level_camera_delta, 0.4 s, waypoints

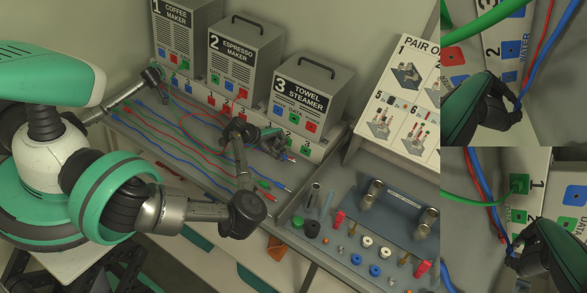R 245 938 900, 67 64 -37, 48 0 88, 2, tips 15 36 124, 15 60 126, 6 44 67, -9 40 59, -21 39 53. L -257 937 1302, -60 64 48, -62 0 -78, 2, tips 14 -34 124, 17 -58 126, 6 -44 65, -10 -41 58, -21 -40 53. Base. Camera 983, 3 71 71, 100 -4 0

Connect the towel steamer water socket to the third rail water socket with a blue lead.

R500490500500500500499t501511497i502487496m500500497r499501498l500501498 L500492500501499501498t503487496i501513495m500499498r499499499l500500499 B500500500
